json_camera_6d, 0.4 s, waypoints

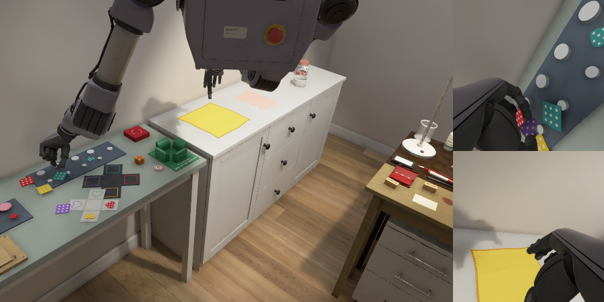R -80 -269 1614, -10 83 55, -14 -56 82, 96, tips 15 -12 123, 26 105 124, 5 106 125, -16 106 122, -40 102 103. L -604 60 1276, -17 98 3, 81 16 -56, 13, tips 15 -26 108, 22 -64 110, 5 -44 67, -12 -41 60, -27 -38 54. Base. Camera 872, 10 -83 -55
{"right": {"position": [-0.080, -0.269, 1.614], "rotation": [-0.985, -0.001, -0.174, -0.144, -0.561, 0.815], "gripper": 0.096, "thumb": [0.015, -0.012, 0.123], "index": [0.026, 0.105, 0.124], "middle": [0.005, 0.106, 0.125], "ring": [-0.016, 0.106, 0.122], "little": [-0.040, 0.102, 0.103]}, "left": {"position": [-0.604, 0.060, 1.276], "rotation": [0.554, 0.073, 0.830, 0.815, 0.159, -0.558], "gripper": 0.013, "thumb": [0.015, -0.026, 0.108], "index": [0.022, -0.064, 0.110], "middle": [0.005, -0.044, 0.067], "ring": [-0.012, -0.041, 0.060], "little": [-0.027, -0.038, 0.054]}, "base": [0.000, 0.000, 0.000]}

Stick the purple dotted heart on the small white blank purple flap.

{"right": {"position": [-0.079, -0.268, 1.614], "rotation": [-0.985, -0.001, -0.174, -0.143, -0.561, 0.815], "gripper": 0.096, "thumb": [0.015, -0.012, 0.123], "index": [0.026, 0.105, 0.124], "middle": [0.005, 0.106, 0.125], "ring": [-0.016, 0.106, 0.122], "little": [-0.040, 0.102, 0.103]}, "left": {"position": [-0.593, 0.076, 1.236], "rotation": [0.778, 0.390, 0.493, 0.555, -0.058, -0.830], "gripper": 0.009, "thumb": [0.016, -0.028, 0.108], "index": [0.022, -0.061, 0.109], "middle": [0.005, -0.044, 0.067], "ring": [-0.012, -0.042, 0.059], "little": [-0.027, -0.039, 0.053]}, "base": [0.000, 0.000, 0.000]}
